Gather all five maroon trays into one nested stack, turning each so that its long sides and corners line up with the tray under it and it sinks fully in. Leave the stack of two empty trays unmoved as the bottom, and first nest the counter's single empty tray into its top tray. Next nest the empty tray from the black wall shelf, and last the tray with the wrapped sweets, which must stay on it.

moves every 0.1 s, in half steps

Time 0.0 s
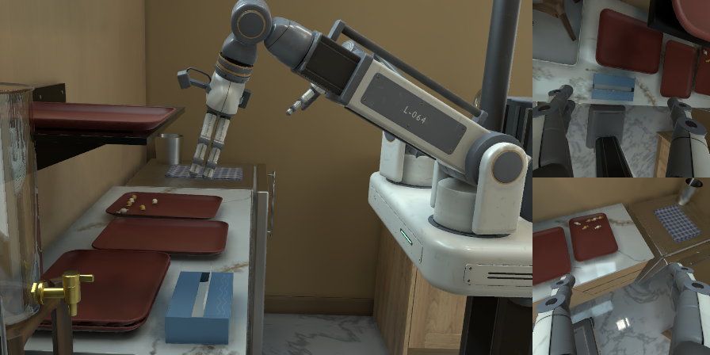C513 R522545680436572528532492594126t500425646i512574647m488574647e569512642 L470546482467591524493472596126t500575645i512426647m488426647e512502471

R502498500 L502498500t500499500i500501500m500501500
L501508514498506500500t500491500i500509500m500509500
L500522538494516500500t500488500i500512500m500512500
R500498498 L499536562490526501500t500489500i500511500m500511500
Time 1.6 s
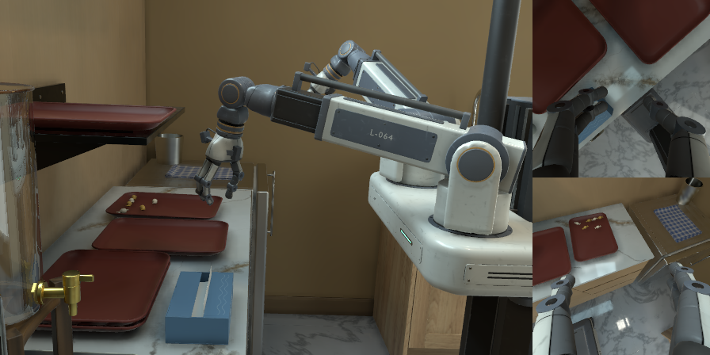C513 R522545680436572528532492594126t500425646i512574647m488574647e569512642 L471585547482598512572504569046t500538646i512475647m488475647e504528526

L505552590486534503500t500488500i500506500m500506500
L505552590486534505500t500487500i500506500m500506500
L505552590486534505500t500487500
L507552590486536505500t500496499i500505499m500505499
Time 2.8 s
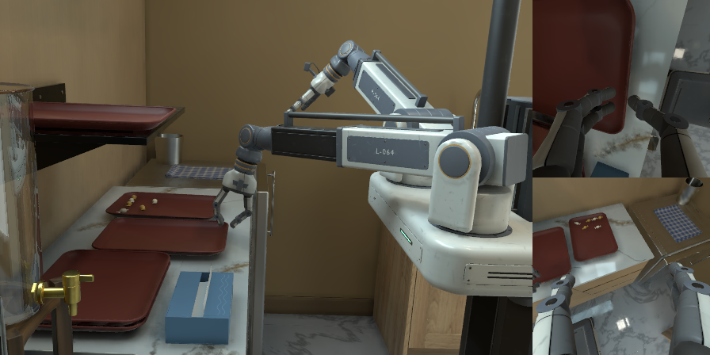C513 R522545680436572527532492594126t500425646i512574647m488574647e569512642 L474617600473596499596527503017t500518645i512484646m488484646e507556582

L502504506
L502498498
hold
hold
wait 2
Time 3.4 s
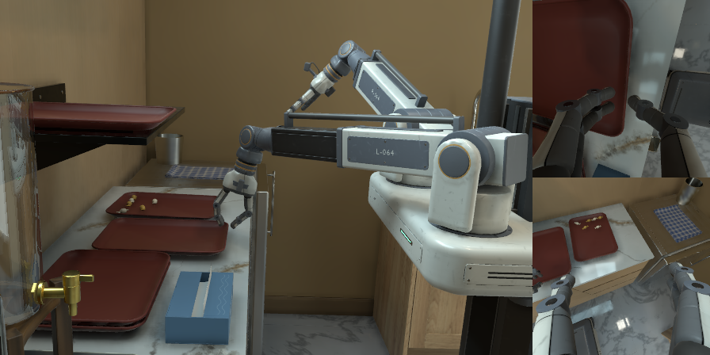C513 R522545680436572527532492594126t500425646i512574647m488574647e569512642 L474618601473596499596527502018t500518645i512483647m488483647e507557582

L500494496
hold
hold
L502498498
L504502504500502500500
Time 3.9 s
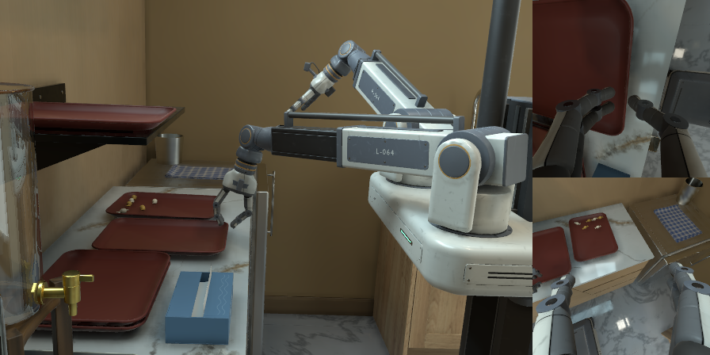C513 R522545680436572527532492594126t500425646i512574647m488574647e569512642 L474617601473596499596527502018t500518645i512483647m488483647e507557582

L507506510
L505514510500502502500
L500520506
L496524504
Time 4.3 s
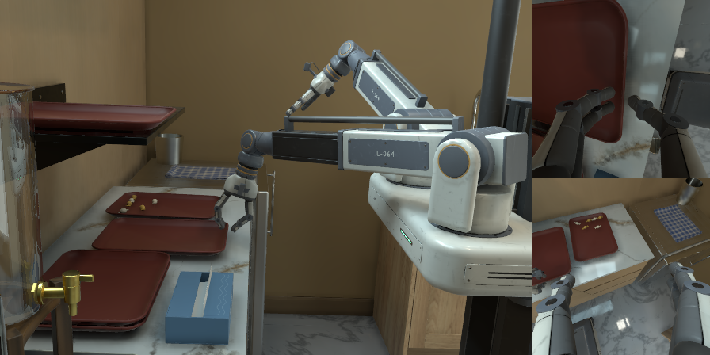C513 R522545680436572527532492594126t500425646i512574647m488574647e569512642 L475621603472596500596528501018t500518645i512483647m488483647e508560584

L492526500
L492526496
L492522496
L492514498
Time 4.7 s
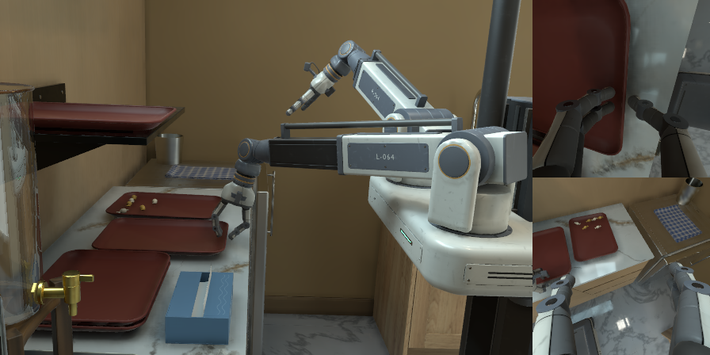C513 R522545680436572527532492594126t500425646i512574647m488574647e569512642 L473627603472596500596528501018t500518645i512483647m488483647e506565584

L494506498
L498502498
hold
Lt500495500i500505500m500505500
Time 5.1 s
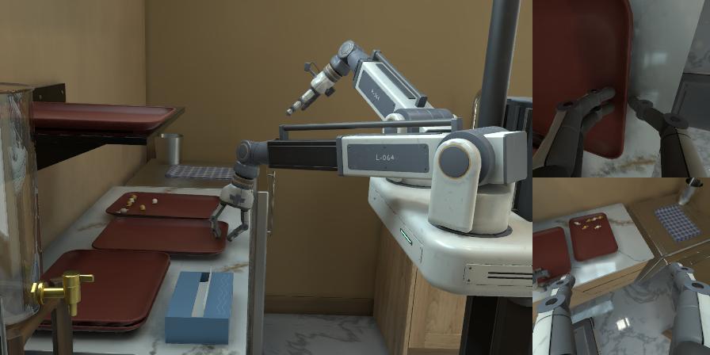C513 R522545680436572527532492594126t500425646i512574647m488574647e569512642 L472628603472596500596528501018t500518645i512483647m488483647e506566584

hold
Li500505500m500505500
Lt500495500i500505500m500505500
Lt500495500i500505500m500505500
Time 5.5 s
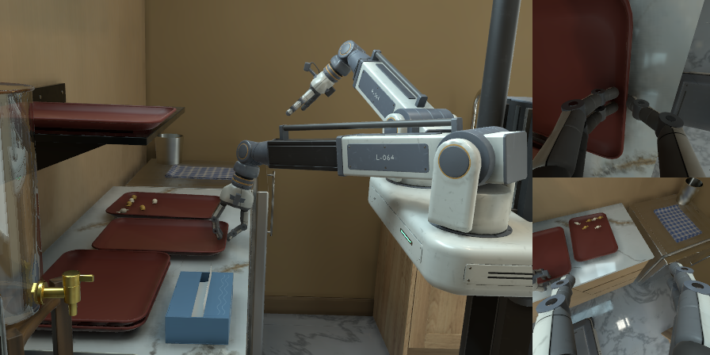C513 R522545680436572527532492594126t500425646i512574647m488574647e569512642 L472628603472596500596528501006t500512646i512489647m488489647e506566584

Lt500498500i500505500m500505500
Lt500501500i500505500m500505500
Lt500495497i500504498m500504498
Lt500483492i500511494m500510494
Lt500474485i500517490m500517490
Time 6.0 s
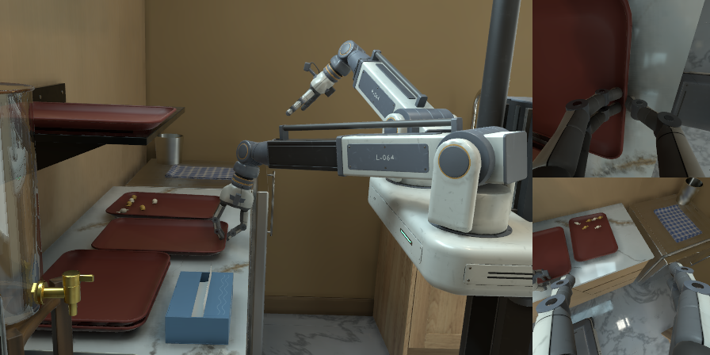C513 R522545680436572527532492594126t500425646i512574647m488574647e569512642 L472628603472596500596528501000t500509645i512494646m488494646e506566584

L510494497t500473484i500519490m500518490
L526490499
L546490499t500475485
L560492499
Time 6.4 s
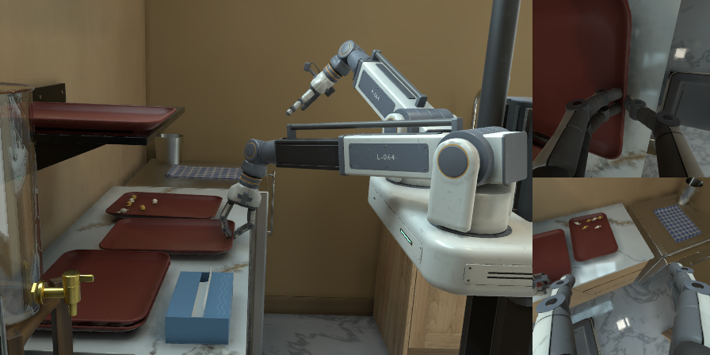C513 R522545680436572527532492594126t500425646i512574647m488574647e569512642 L479627603472596500596528501000t500508644i512494646m488494645e510565584

L566494498
L562498499
L550502499500500498500
L532502500
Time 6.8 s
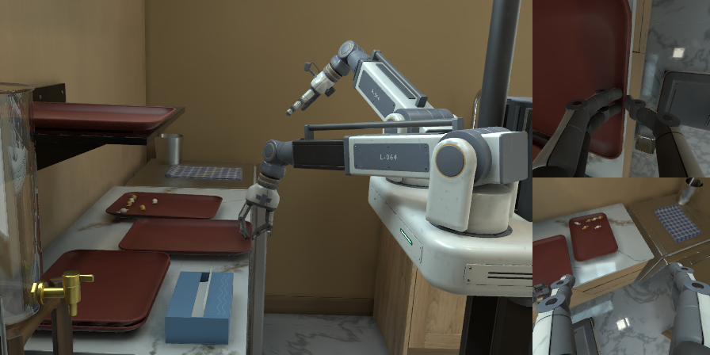C513 R522545680436572527532492594126t500425646i512574647m488574647e569512642 L491627603472596500596528501000t500508644i512494646m488494645e522565583

L518500499t500487494i500510496m500509496
Lt500499500i500501500m500501500
Lt500501500i500499500m500499500
Lt500502500i500497500m500497500
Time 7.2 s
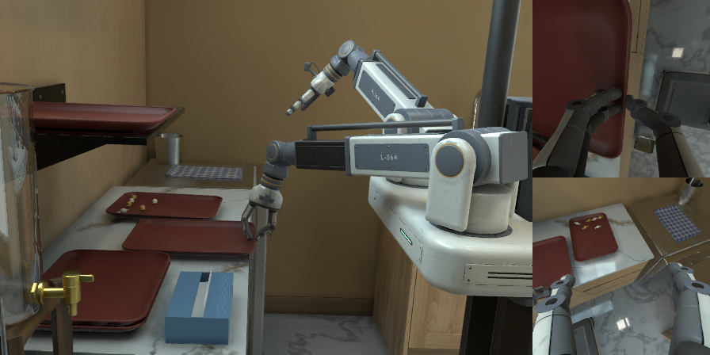C513 R522545680436572527532492594126t500425646i512574647m488574647e569512642 L492627603472596499596528501001t500511646i512492646m488493646e524565583

Lt500503499i500496500m500496500
Lt500508499i500491500m500491500
Lt500512499i500489500m500489500
Lt500509500i500490500
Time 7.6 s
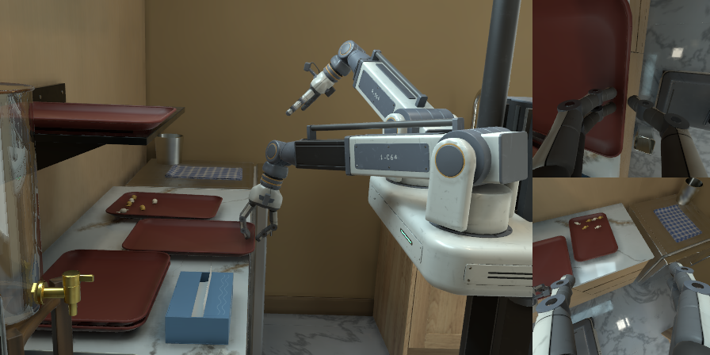C513 R522545680436572527532492594126t500425646i512574647m488574647e569512642 L492627603472596499596528501019t500520645i512484646m488484646e523565583

Lm500494501
Lt500501501
Lm500498501
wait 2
R485510479498496492500t500504500i500496500m500496500 L506480498
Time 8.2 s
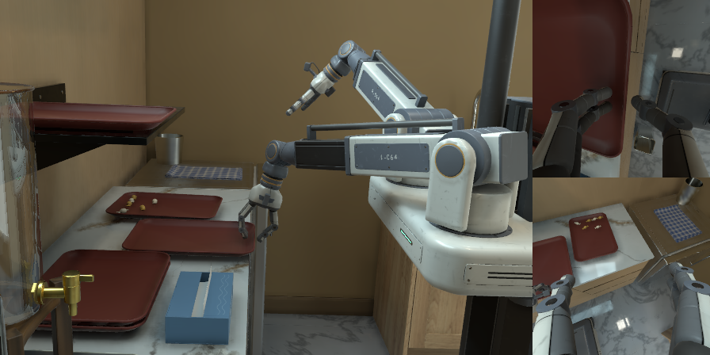C513 R522545680436572527532492594126t500425646i512574647m488574647e569512642 L492627603472596499596528501026t500523645i512479646m488480647e523565583

R466526456493492482500t500512500i500488500m500488500 L512458497
R451538439493490476500 L513440489500498502500
R444544429492488472500t500510499i500489499m500489499 L511428477502494502500
R440548425492488472500t500507499i500490499m500490499 L502422456502490502500
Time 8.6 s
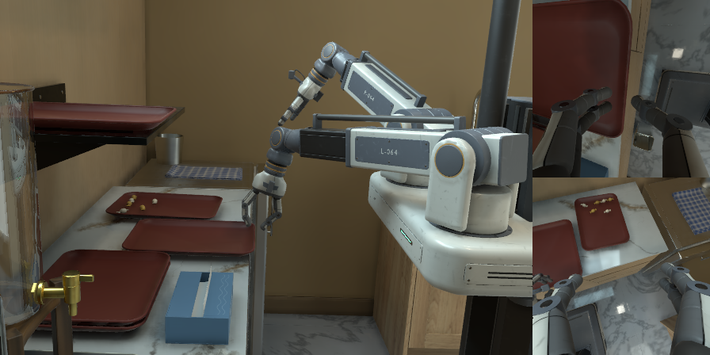C513 R513554668447583519524493597107t500437646i512561647m488561647e556513636 L494616601472596500596528503026t500523646i512479646m488480647e526555581

R440548423495490476500t500506500i500489500m500489500 L493418438502486502500
R442548421497490478500t500506500i500488500m500488500 L490418428502486502500
R443548419497492478500t500506500i500487500m500487500 L488416427504486504500
R446548421497494480500t500507500i500488500m500488500 L488416425504486504500
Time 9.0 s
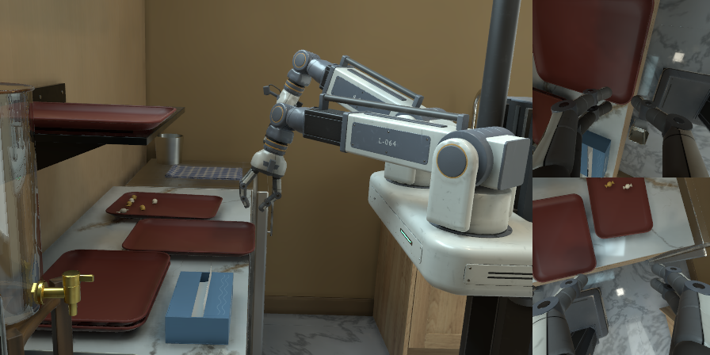C513 R500565652461591513516492598086t500445646i512548647m488548647e540518626 L492598587470595499594530513026t500523646i512479646m488480647e527541568

R446550421499494480500t500508500i500488500m500488500 L488416425504488502500
R445550419501494482500t500509500i500488500m500488500 L488418425504488502500
R447548417503496484500t500509500i500488500m500488500 L486418423502488502500
R449548417503496484500t500509500i500488500m500488500 L486418423502488502500
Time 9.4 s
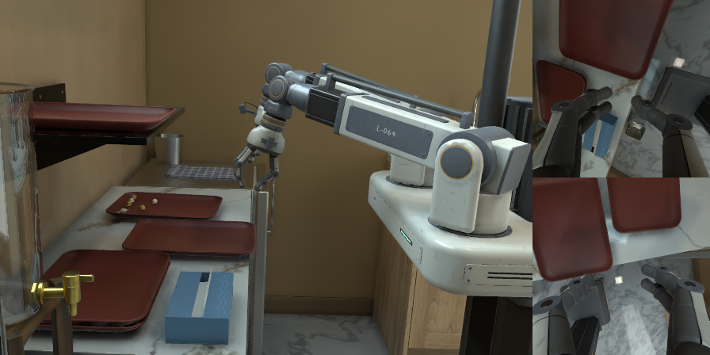C513 R488577634474596513511490599063t500454646i512534647m488534647e524525613 L489580570469595500592531523026t500523646i512479646m488480647e526527553

R449548417503496486500t500509500i500488500m500488500 L488418425504488504500
R451548415505498488500t500512500i500488500m500488500 L488418425504488504500
R453548414507498488500t500512500i500490500m500490500 L488418423504486504500
R453548414509498489500t500512500i500495500m500495500 L488418423504484504500
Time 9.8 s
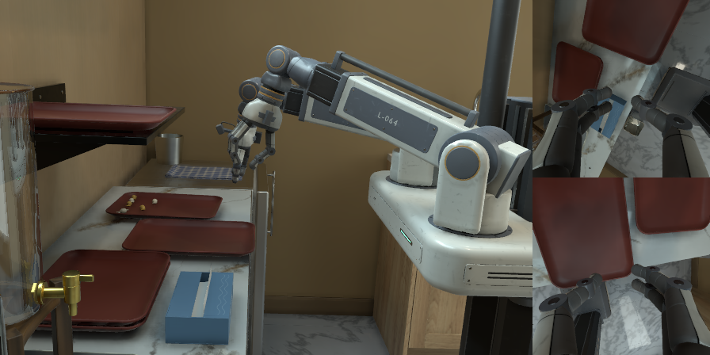C513 R477588616485597517508484598037t500467646i512521647m488520647e510533598 L486563554466594500589532533026t500523646i512479646m488480647e525514539

R453550414509498489500t500512500i500496500m500496500 L488418425504482504500
R455550412514498491500t500512500i500498500m500498500 L488420425506480504500
R457550412516498491500t500506498i500493498m500493498 L488420423506480504500
R457548412518496493500t500503500i500499500m500499500 L488418423506478506500
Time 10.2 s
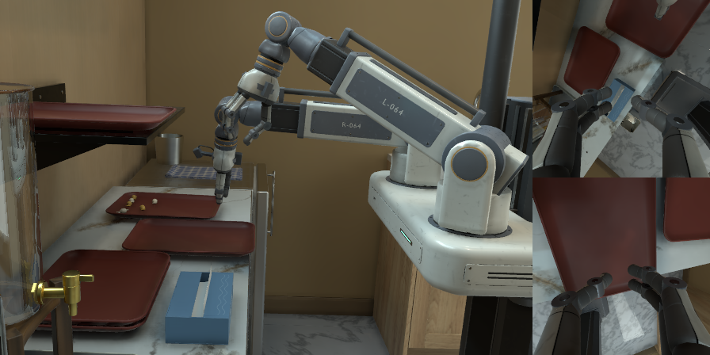C513 R467600597492596527505474596020t500480645i512516646m488516646e497542579 L483545537464593500583532546026t500523646i512479646m488480647e524500526

R457548412520496493500t500505499i500497499m500497499 L488418425506478506500
R457546410520496495500t500511497i500494498m500494498 L490418424506478506500
R457546410520496495500t500501500i500501500m500501500 L490418424506478508500
R457544414516498495500t500498501i500504501m500504501 L492418424506476508500
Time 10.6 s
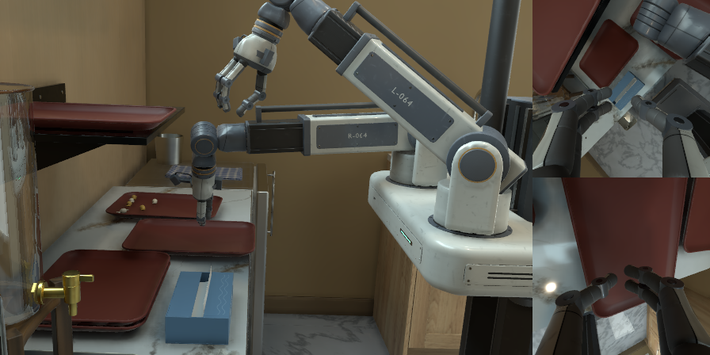C513 R457611578495591541501459591008t500487643i512512645m488512645e485553556 L480528521460592499572532561026t500523646i512479646m488480647e523487514

R458542422510498493500i500505502m500505502 L492420426506476508500
R467532444504500494500 L490422428508478508500
R480520465502500496500 L490426432508480508500
R493508484 L495442448504484506500
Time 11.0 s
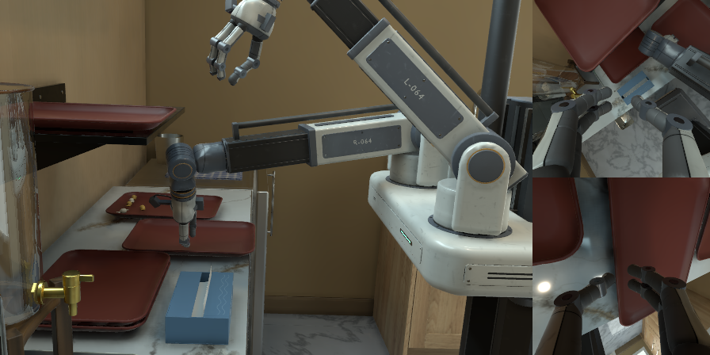C513 R450618565499589546498454589017t500482645i512517647m488517647e475561543 L478511505455589498559531574026t500523646i512479646m488480647e523474502

R500500496 L498462468502490504500
L501482486
L502494496500498502500
hold
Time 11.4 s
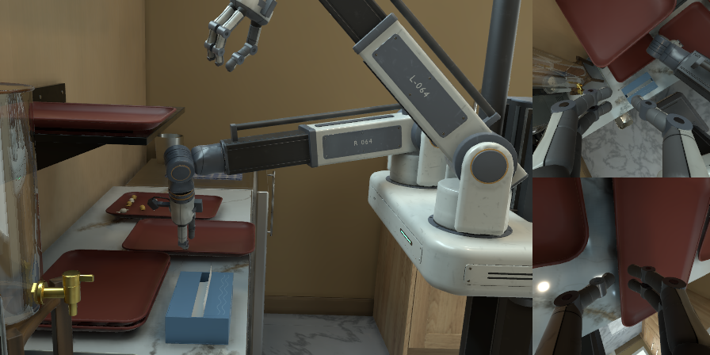C513 R450619565499589546498454589017t500482645i512517647m488517647e474561543 L477506500454589497555531577026t500523646i512479646m488480647e523470499

L502498502500500500500
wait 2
R502496500
L504498504
R502496500
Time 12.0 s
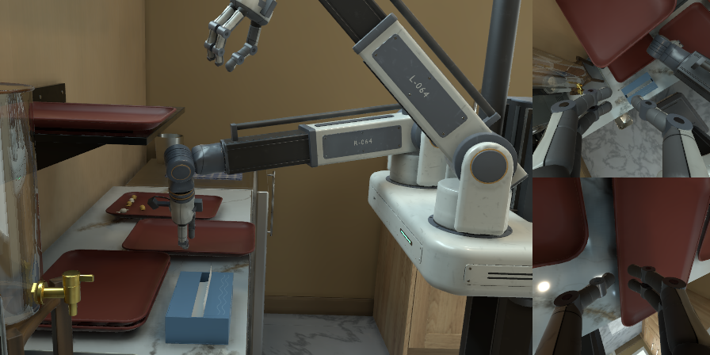C513 R450618565499589545498455589017t500482645i512517647m488517647e474561543 L477506501454589497555531577026t500523646i512479646m488480647e523470499

hold
L502498500
hold
R500498500
R498502498
R496504496
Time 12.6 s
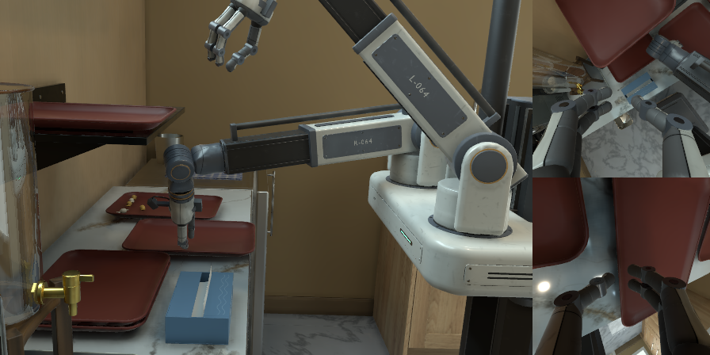C513 R449619565499589545498455589017t500482645i512517647m488517647e474561543 L477506501454589497555531577026t500523646i512479646m488480647e523470499

R494504496500502500500
R494506498
R498508502
R502506506
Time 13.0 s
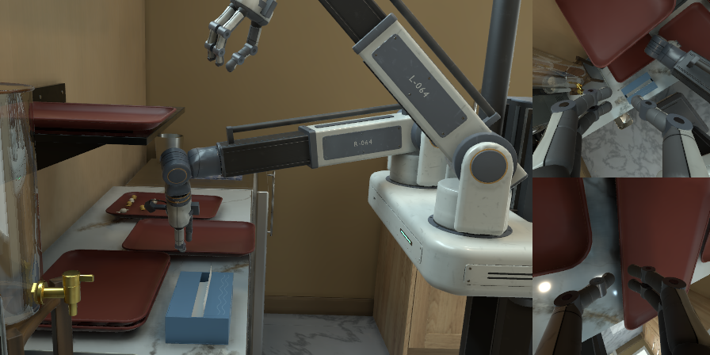C513 R448620564500589546499454589017t500482645i512517647m488517647e472563542 L477506501454589497555531577026t500523646i512479646m488480647e523470499

R502506506
R500508504
R500508504
R502508506
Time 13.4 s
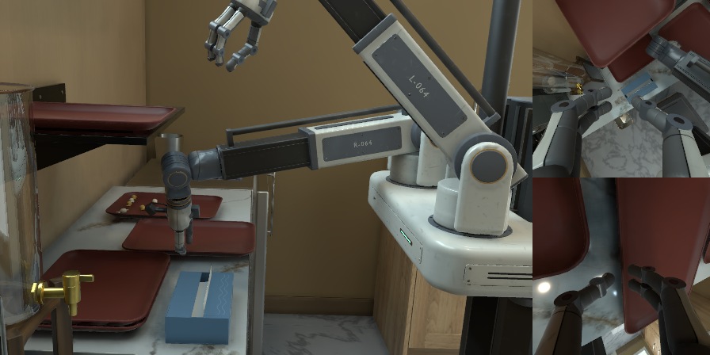C513 R448623565500589545499455589017t500482645i512517647m488517647e472565543 L477506501454589497555531577026t500523646i512479646m488480647e523470499

R502508506
R502508506
R502506506
R502506506
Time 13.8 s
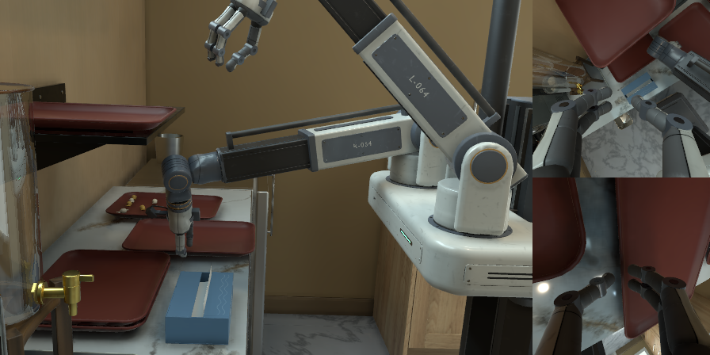C513 R448625567500589546499454589017t500482645i512517647m488517647e473566544 L477506501454589497555531577026t500523646i512479646m488480647e523470499

R500508506
R500508504
R500506504
R502508506
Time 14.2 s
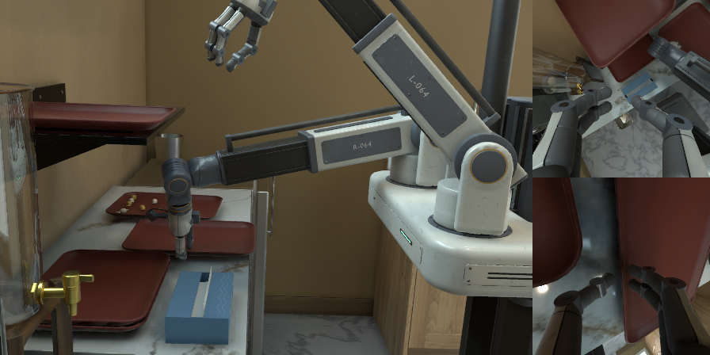C513 R448627568500589546499454589017t500482645i512517647m488517647e472568545 L477506501454589497555531577026t500523646i512479646m488480647e523470499

R502508506
R502508504
R502508504
R502506506
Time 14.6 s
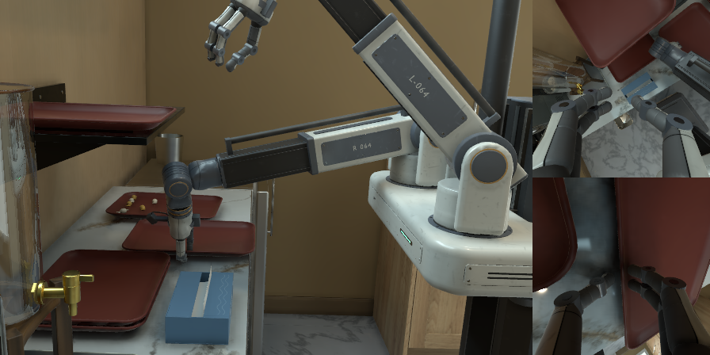C513 R448629569500589546499454589017t500482645i512517647m488517647e472570546 L477506501454589497555531577026t500523646i512479646m488480647e523470499

R500506506
R500508504
R502496500
R502494500
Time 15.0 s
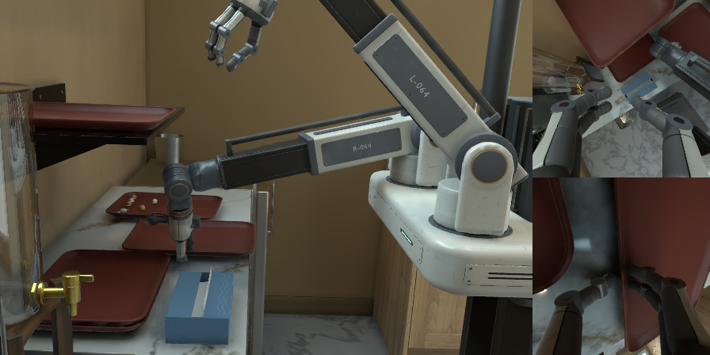C513 R448630569500589545499455589016t500483645i512517647m488517647e472571547 L478506501454589497555531577026t500523646i512479646m488480647e523470499

Rt500498501
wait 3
Ri500499500m500499500
R500496502t500504499i500496499m500496499
Rt500513495i500489496m500489496
